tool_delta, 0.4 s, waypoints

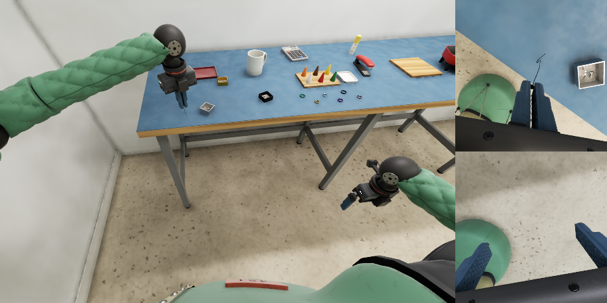R 471 671 305, 0 100 0, 99 0 14, 110. L -160 444 583, 0 100 0, 83 0 55, 4. Camera 1392, 0 77 63, 100 0 0

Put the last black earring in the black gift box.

R500500500500500500500 L500503465500500500496
